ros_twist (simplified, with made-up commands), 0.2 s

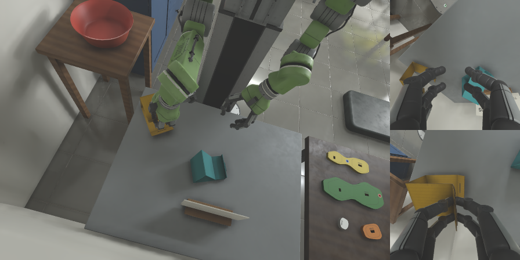R 451 -225 123, -10 -17 -98, 80 57 -19, 0, tips 18 -7 145, 18 5 145, -18 6 145, -18 -6 145. L 377 6 139, 21 -39 -90, 58 79 -20, 36, tips 18 26 147, 18 -26 147, -18 -26 147, -18 26 147. Base. Camera 789 -137 776, -45 5 -89, -23 96 17

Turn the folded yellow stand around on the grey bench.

right_twist: {linear: {x: -0.004, y: -0.021, z: 0.001}, angular: {x: -0.01, y: -0.05, z: -1.06}}
right_gripper: {position: 0.000}
right_thumb: {thumb_x: 0.000, thumb_y: 0.000, thumb_z: 0.000}
right_index: {index_x: 0.000, index_y: 0.000, index_z: 0.000}
right_middle: {middle_x: 0.000, middle_y: 0.000, middle_z: 0.000}
right_ring: {ring_x: 0.000, ring_y: 0.000, ring_z: 0.000}
left_twist: {linear: {x: 0.009, y: -0.048, z: -0.006}, angular: {x: 0.30, y: -0.16, z: -0.57}}
left_gripper: {position: 0.036}
left_thumb: {thumb_x: 0.000, thumb_y: 0.000, thumb_z: 0.000}
left_index: {index_x: 0.000, index_y: 0.000, index_z: 0.000}
left_middle: {middle_x: 0.000, middle_y: 0.000, middle_z: 0.000}
left_ring: {ring_x: 0.000, ring_y: 0.000, ring_z: 0.000}
cmd_vel: {linear: {x: 0.000, y: 0.000}, angular: {z: 0.00}}
